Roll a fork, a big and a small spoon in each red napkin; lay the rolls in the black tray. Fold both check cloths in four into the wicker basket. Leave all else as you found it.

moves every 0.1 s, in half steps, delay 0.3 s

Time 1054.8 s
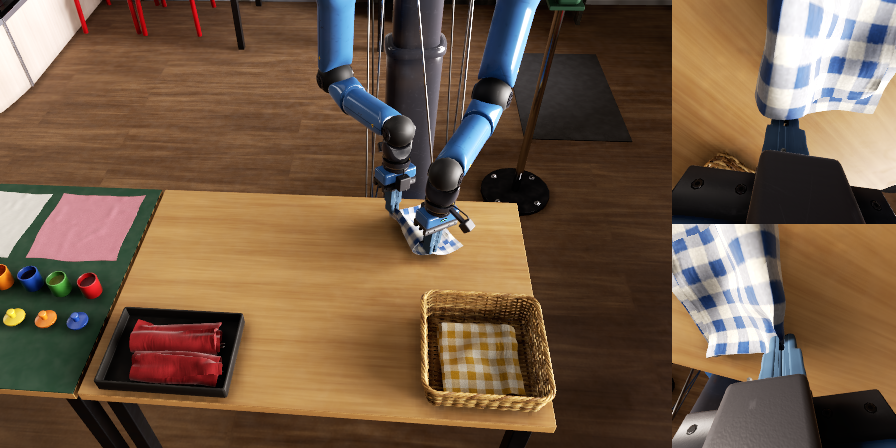C545 R533768527495599487413490452003e497715605 L554773496492599493587510549003e597712572

R509470502494492510500 L513468509496492509500
R509470502494492510500 L512468507494492510500
R506470501494492508500 L512470505494492508500
R504470499494490508500 L511470503494492508500
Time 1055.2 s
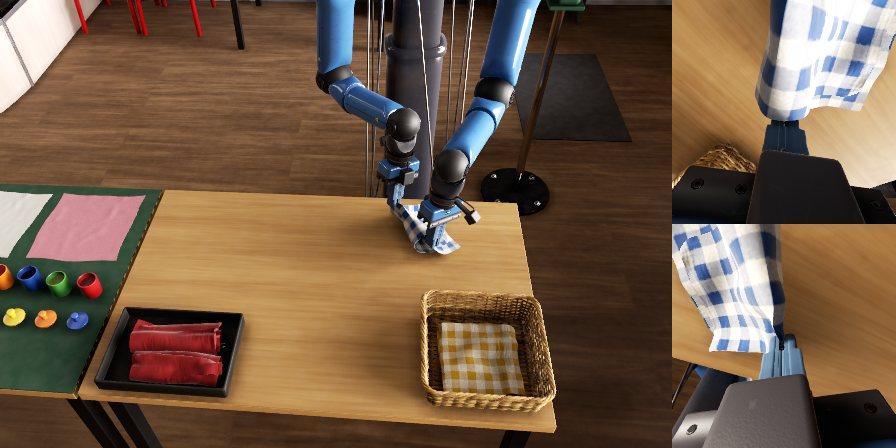C545 R534763528491598485416484448003e496715604 L556768498488599490584515552003e599713575

R504470501494490510500 L511470503494492510500
R506468499494490510500 L513468501494490510500
R505470497492488510500 L512468499492488508500
R505470497492486510500 L512468497492486508500
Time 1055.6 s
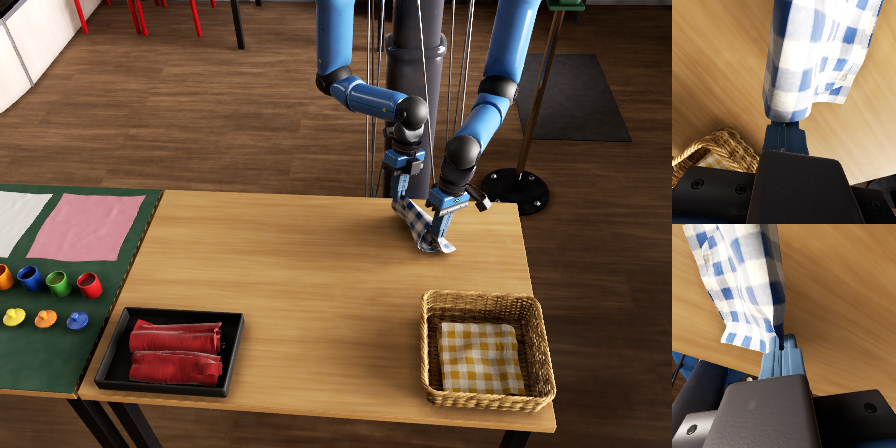C545 R535757528486597479421476444003e496715603 L559761499482597484579524556003e603714580

R502468493492486510500 L512470497492486510500
R501468487490484509500 L512468497490484511500
R500468484490482509500 L512468497490482509500
R500468482490482509500 L512468497490482509500
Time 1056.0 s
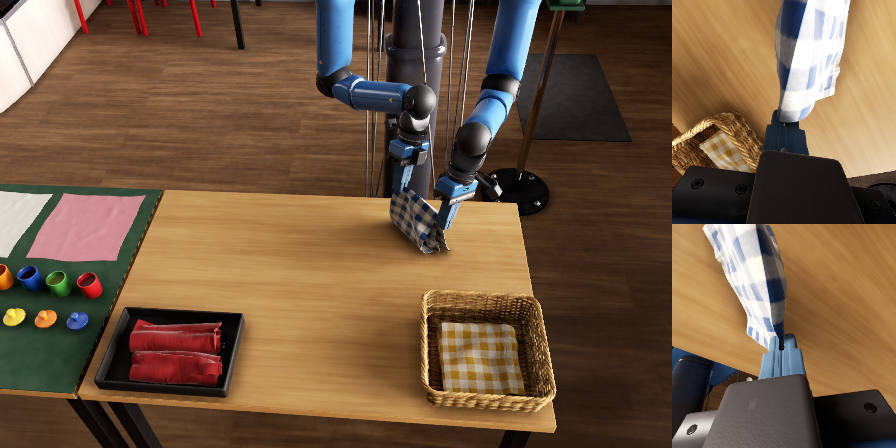C545 R537749527480594472429466438003e496716601 L562753499477594476571533563003e606715585

R501468479488482509500 L514468497488484509500
R500468475488482509500 L513468495488482509500
R500468473488482509500 L513470495490482509500
R500470473488482509500 L515472494489482507500
